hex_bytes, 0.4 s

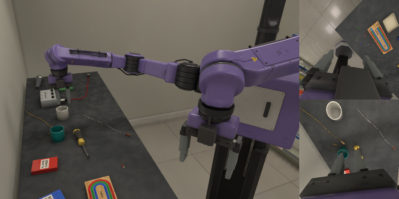R -369 510 989, 2 100 0, 97 -2 26, 32. L 139 366 427, 0 100 0, -88 0 48, 94. Base. Camera 683, 2 45 89, 100 -4 0

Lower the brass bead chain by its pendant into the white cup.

87D6D6B6680B7F544FB11800800800800800800000800800800
